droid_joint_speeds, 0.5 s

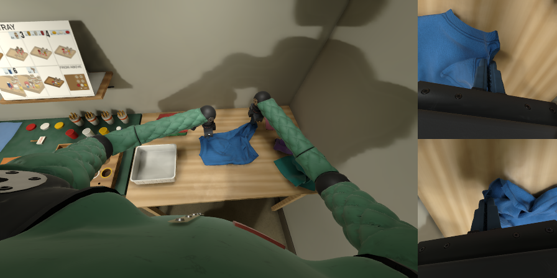R joints 37 19 -46 78 36 -89 -75, 840 -103 871, 8 3 -100, -92 -37 -9, 3. L joints 34 36 -60 101 44 -88 -16, 672 152 862, 3 1 -100, 94 35 3, 4. Torso joints 932. Base. Camera 134 18 1678, 53 13 -84, 23 -97 0

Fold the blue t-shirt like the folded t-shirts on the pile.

[-0.08, -0.08, 0.17, 0.00, -0.14, -0.07, -0.10, 1.00, 0.00, 0.00, 0.00, 0.00, 0.00, 0.00, 0.00, 1.00, -0.001, 0.000, 0.000, 0.000]
